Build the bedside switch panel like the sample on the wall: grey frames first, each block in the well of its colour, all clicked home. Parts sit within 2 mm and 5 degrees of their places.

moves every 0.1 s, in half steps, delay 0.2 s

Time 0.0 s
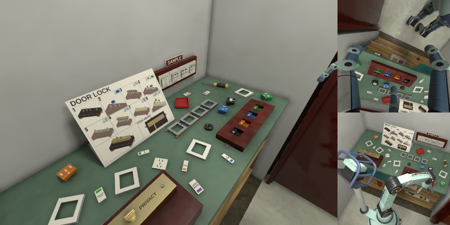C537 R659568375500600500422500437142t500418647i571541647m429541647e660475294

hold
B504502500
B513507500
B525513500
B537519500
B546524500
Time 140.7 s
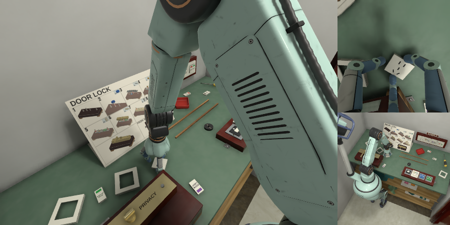C537 R480632345487599503596514478049t500471645i531515646m470514646e513493311

R498502500i490498498
R498492500i491498498m509498498
R500478500t500499500
R504450502500498500500i492499499m508499499
R516432505500494500500
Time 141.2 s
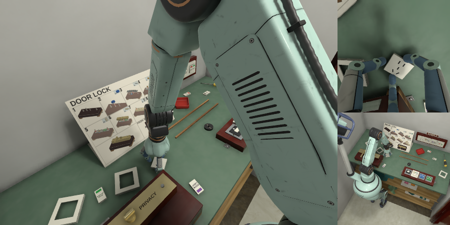C537 R480631345486599503596514478048t500472645i531514646m470513646e513493311

R545442517500482500500
R578464528500472498500t500499500
R603482538500466498500m507500498
R618494543500464498500
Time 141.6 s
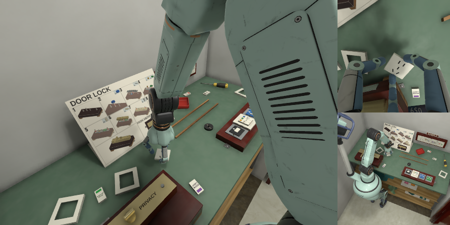C537 R487619347486599502598514487048t500471645i531515646m470514646e521486305

R622500543500462498500
R624502543502462496500
R626502542502464496500
R624502543500464498500
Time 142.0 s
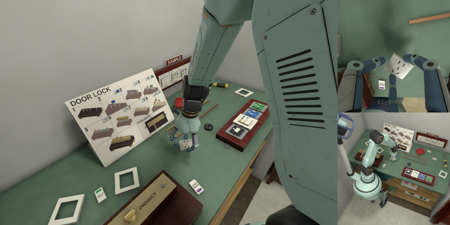C537 R512617356486599498598514514049t500470645i531514646m470514646e531485308

R624502543500462498500
R624502543502462496500
R624500545502462496500
R622502543502464496500
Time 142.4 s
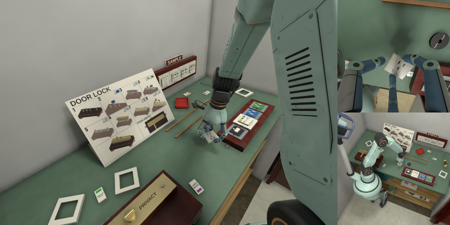C537 R539617365488599495590513541049t500470645i531514646m470514646e542487314

R609502538502466496500
R589502531502468498500
R558508522502476498500
R527514510500488498500
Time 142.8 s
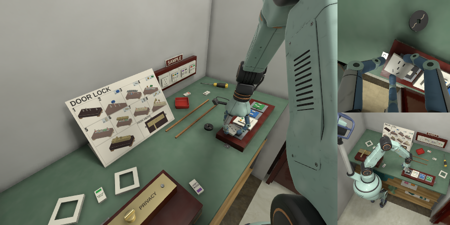C537 R564617374490599493577512563049t500470645i531514646m470514646e553491321

R508510503500496498500
hold
R500500500
hold
